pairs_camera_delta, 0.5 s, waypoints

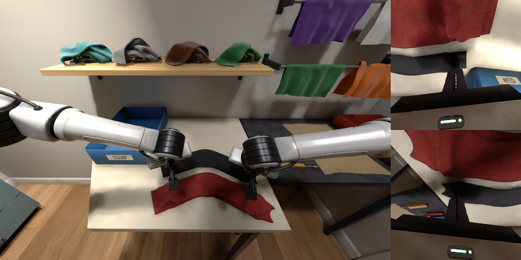R 203 148 505, 26 39 89, -88 -29 38, 3. L -108 131 529, -20 37 91, -93 23 -29, 3. Base. Head 0 38. Camera 451, 0 -79 -61

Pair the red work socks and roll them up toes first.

R: position x=+1 y=+4 z=+2 rotation rx=-0.5 ry=+0.4 rz=+0.3 grip=+33 | L: position x=-2 y=+3 z=+2 rotation rx=-0.6 ry=+0.0 rz=+0.0 grip=+33
